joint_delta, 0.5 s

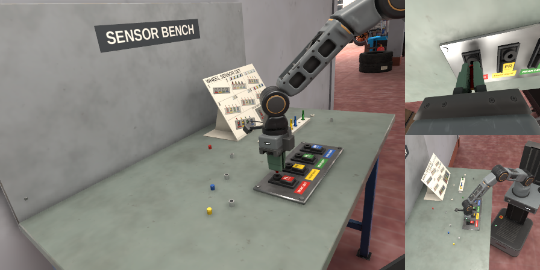R joints 30 54 80 0 46 35, 526 -270 64, -1 0 -100, -90 -43 1, 8. Torso joints 545. Base. Camera 962 292 435, -34 -87 -34, -90 41 -13

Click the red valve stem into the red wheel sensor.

R501504499504495495492 B500500500
